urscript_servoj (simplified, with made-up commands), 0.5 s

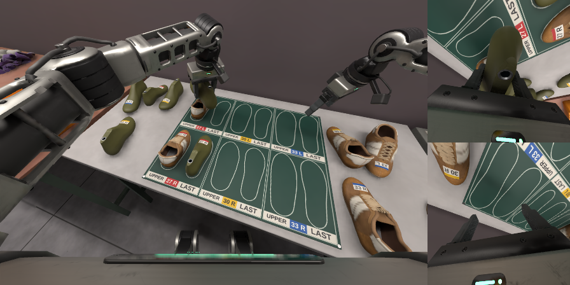R joints 98 64 -103 86 -84 71 -7, 517 -372 125, 21 11 -97, -48 88 -1, 96. L joints 86 2 -84 51 -110 88 -108, 602 37 126, 22 10 -97, -41 91 1, 57. Torso joints 362. Base. Head 0 53. Camera 115 0 447, 61 0 -80, 0 -100 0
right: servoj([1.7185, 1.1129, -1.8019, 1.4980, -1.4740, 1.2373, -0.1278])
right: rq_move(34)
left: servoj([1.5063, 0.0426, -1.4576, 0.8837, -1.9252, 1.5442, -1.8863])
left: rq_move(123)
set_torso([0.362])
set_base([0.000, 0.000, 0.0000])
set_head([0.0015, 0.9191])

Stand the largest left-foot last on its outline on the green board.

right: servoj([1.7197, 1.1151, -1.8019, 1.5011, -1.4773, 1.2378, -0.1177])
left: servoj([1.5074, 0.0461, -1.4573, 0.8920, -1.9263, 1.5447, -1.8822])
left: rq_move(147)
set_base([0.007, -0.001, -0.3023])
